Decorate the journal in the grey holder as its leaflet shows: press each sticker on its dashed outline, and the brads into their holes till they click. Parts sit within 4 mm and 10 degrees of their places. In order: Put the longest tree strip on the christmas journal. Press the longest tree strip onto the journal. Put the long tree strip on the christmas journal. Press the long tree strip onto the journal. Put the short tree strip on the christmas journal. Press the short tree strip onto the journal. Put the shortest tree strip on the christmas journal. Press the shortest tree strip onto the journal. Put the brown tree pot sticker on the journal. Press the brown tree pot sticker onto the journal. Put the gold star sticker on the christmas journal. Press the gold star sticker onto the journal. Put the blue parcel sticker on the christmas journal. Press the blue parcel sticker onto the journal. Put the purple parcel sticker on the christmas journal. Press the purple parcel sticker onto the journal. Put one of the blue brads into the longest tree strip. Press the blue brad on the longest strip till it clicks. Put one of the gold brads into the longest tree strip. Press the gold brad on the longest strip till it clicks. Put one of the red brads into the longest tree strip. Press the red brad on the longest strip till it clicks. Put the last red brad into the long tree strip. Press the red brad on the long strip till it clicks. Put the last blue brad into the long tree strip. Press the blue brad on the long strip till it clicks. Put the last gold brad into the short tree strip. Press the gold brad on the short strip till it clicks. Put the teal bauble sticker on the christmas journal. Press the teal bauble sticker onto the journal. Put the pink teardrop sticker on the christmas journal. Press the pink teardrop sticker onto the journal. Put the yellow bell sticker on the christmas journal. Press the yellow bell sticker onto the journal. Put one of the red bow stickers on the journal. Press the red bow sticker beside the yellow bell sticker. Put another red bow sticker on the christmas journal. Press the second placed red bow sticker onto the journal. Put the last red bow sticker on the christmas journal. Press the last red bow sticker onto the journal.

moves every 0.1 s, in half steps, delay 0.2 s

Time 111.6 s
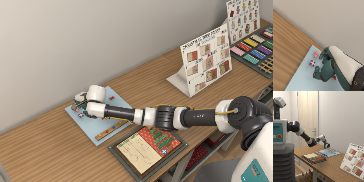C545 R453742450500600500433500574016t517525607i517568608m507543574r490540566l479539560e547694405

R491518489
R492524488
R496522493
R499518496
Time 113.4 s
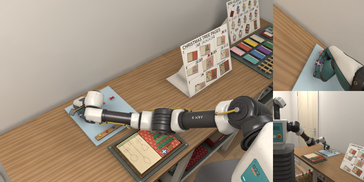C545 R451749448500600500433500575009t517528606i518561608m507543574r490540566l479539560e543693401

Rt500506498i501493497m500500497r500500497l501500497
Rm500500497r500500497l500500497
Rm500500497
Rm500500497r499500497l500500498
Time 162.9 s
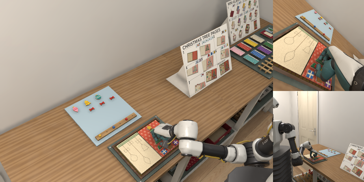C545 R546744410501600497434503575006t517533603i518564608m507543574r490540566l479539560e638716383

Rt501495506
R500508500
R497498501t501492506i500501500
R496478502t501492506
R494456501501498498500t501492505
R474452524t500497501
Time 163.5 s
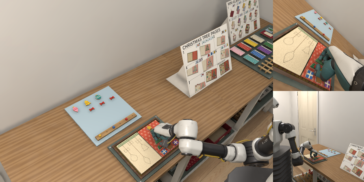C545 R545743410502600496435504575009t518530607i517565608m507543574r490540566l479539560e637716385

R446464551t499503497
R427482572502500501500t499504496
R421492577503500502500
R420496579
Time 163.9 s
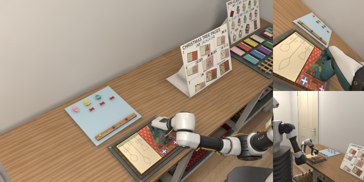C545 R539736417503600497434504575013t518526608i518565608m507543574r490540566l479539560e628713395

R421496577503500502500
R419496576503498502500
R421498577503498502500
R432504568
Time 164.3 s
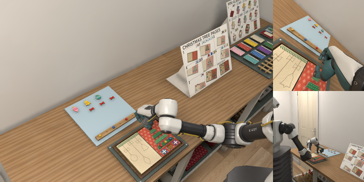C545 R523736433502600498434502575011t517528606i518565608m507543574r490540566l479539560e613708402

R447512553503500502500
R468518529
R487518508
R499514497
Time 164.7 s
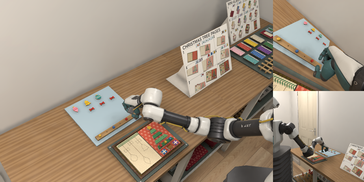C545 R510738446501600499433501574011t517528606i518565608m507543574r490540566l479539560e600704403

R502506497
hold
R501498498
hold
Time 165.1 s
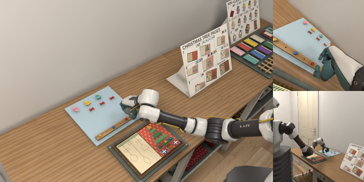C545 R509741447501600500433501574011t517528606i518565608m507543574r490540566l479539560e600705402

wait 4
R504496498
hold
hold
hold
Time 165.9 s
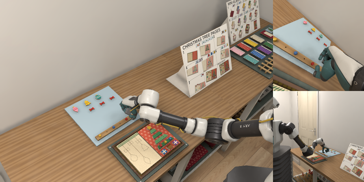C545 R509741447501600500433500574011t517528606i518565608m507543574r490540566l479539560e601705402

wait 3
R496506492
R492516487501500503500
R492524487
R496522492
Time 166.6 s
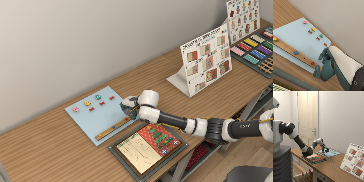C545 R509742446501600500433500574011t517528606i518565608m507543574r490540566l479539560e600705401

R498520496
R501514496
R502508497
hold
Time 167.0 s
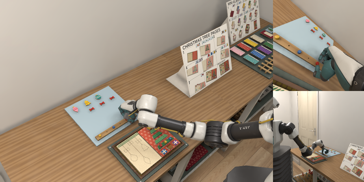C545 R507747445500600500433500574011t517528606i518565608m507543574r490540566l479539560e599707398

hold
Rt500504500i500495500
hold
Ri501494500
